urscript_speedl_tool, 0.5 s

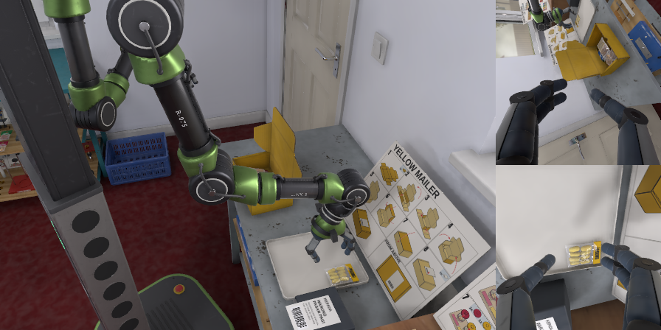R 208 900 708, 18 98 2, 95 -18 25, 68, tips 0 -44 146, 12 42 147, -12 42 147. L -213 652 1224, 80 42 -43, -29 90 33, 34, tips 0 26 145, 12 -25 147, -12 -25 147. Base. Camera 977, -2 63 77, 100 3 0

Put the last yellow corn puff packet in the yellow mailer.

speedl(in_tool([-0.033, 0.017, 0.008, 0.03, 0.02, 0.02]), a=5) # right
rq_move(116) # right
set_thumb([0.000, 0.000, 0.000]) # right
set_index([0.000, 0.000, 0.000]) # right
set_middle([0.000, 0.000, 0.000]) # right
speedl(in_tool([0.001, -0.001, 0.001, 0.00, 0.00, 0.00]), a=5) # left
rq_move(186) # left
set_thumb([0.000, 0.000, 0.000]) # left
set_index([0.000, 0.000, 0.000]) # left
set_middle([0.000, 0.000, 0.000]) # left
set_base([0.000, 0.000, 0.000])
